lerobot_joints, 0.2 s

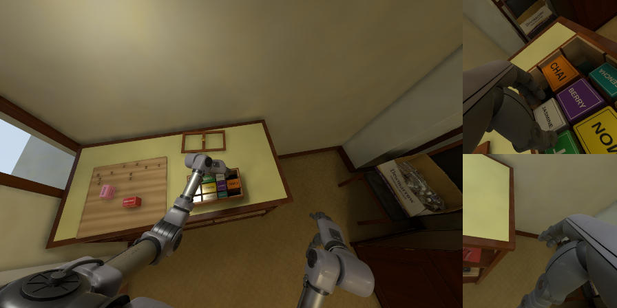R joints -18 0 137 0 -82 0, 350 -270 1103, 0 0 -100, 100 0 0, 96, tips 15 -12 123, 26 105 124, 5 106 125, -16 106 122, -40 102 103. L joints 13 2 80 35 -76 -64, 492 187 936, -1 -1 -100, -49 87 0, 51, tips 15 -13 124, 23 -79 126, 5 -79 125, -12 -42 56, -28 -40 51. Torso joints 688. Base. Camera 221 22 1783, 44 16 -88, 34 -94 0
{"right_j1.pos": -18.2, "right_j2.pos": -0.2, "right_j3.pos": 137.3, "right_j4.pos": -0.1, "right_j5.pos": -82.1, "right_j6.pos": -0.1, "right_grip.pos": 100, "right_thumb_x.pos": 15.0, "right_thumb_y.pos": -12.0, "right_thumb_z.pos": 123.1, "right_index_x.pos": 25.9, "right_index_y.pos": 105.4, "right_index_z.pos": 124.4, "right_middle_x.pos": 5.0, "right_middle_y.pos": 106.2, "right_middle_z.pos": 125.3, "right_ring_x.pos": -16.1, "right_ring_y.pos": 106.2, "right_ring_z.pos": 121.7, "right_little_x.pos": -39.7, "right_little_y.pos": 102.0, "right_little_z.pos": 103.2, "left_j1.pos": 12.6, "left_j2.pos": 1.5, "left_j3.pos": 80.0, "left_j4.pos": 34.9, "left_j5.pos": -75.6, "left_j6.pos": -64.3, "left_grip.pos": 53, "left_thumb_x.pos": 15.2, "left_thumb_y.pos": -13.2, "left_thumb_z.pos": 124.4, "left_index_x.pos": 23.4, "left_index_y.pos": -79.4, "left_index_z.pos": 125.6, "left_middle_x.pos": 5.0, "left_middle_y.pos": -79.5, "left_middle_z.pos": 125.4, "left_ring_x.pos": -11.7, "left_ring_y.pos": -42.5, "left_ring_z.pos": 55.9, "left_little_x.pos": -27.8, "left_little_y.pos": -40.5, "left_little_z.pos": 50.7, "t1.pos": 688.4, "forward.pos": 0.0, "left.pos": 0.0, "turn_left.pos": 0.0}

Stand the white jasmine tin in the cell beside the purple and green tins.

{"right_j1.pos": -18.2, "right_j2.pos": -0.2, "right_j3.pos": 137.3, "right_j4.pos": -0.1, "right_j5.pos": -82.2, "right_j6.pos": -0.1, "right_grip.pos": 100, "right_thumb_x.pos": 15.0, "right_thumb_y.pos": -11.9, "right_thumb_z.pos": 123.1, "right_index_x.pos": 25.9, "right_index_y.pos": 105.4, "right_index_z.pos": 124.4, "right_middle_x.pos": 5.0, "right_middle_y.pos": 106.2, "right_middle_z.pos": 125.3, "right_ring_x.pos": -16.1, "right_ring_y.pos": 106.2, "right_ring_z.pos": 121.8, "right_little_x.pos": -39.7, "right_little_y.pos": 102.0, "right_little_z.pos": 103.2, "left_j1.pos": 12.3, "left_j2.pos": 1.6, "left_j3.pos": 80.4, "left_j4.pos": 34.9, "left_j5.pos": -75.6, "left_j6.pos": -64.1, "left_grip.pos": 61, "left_thumb_x.pos": 14.3, "left_thumb_y.pos": -9.4, "left_thumb_z.pos": 124.4, "left_index_x.pos": 23.3, "left_index_y.pos": -81.4, "left_index_z.pos": 125.6, "left_middle_x.pos": 5.0, "left_middle_y.pos": -81.4, "left_middle_z.pos": 125.4, "left_ring_x.pos": -11.6, "left_ring_y.pos": -42.5, "left_ring_z.pos": 55.8, "left_little_x.pos": -27.5, "left_little_y.pos": -40.1, "left_little_z.pos": 50.9, "t1.pos": 688.3, "forward.pos": 0.0, "left.pos": 0.0, "turn_left.pos": 0.0}
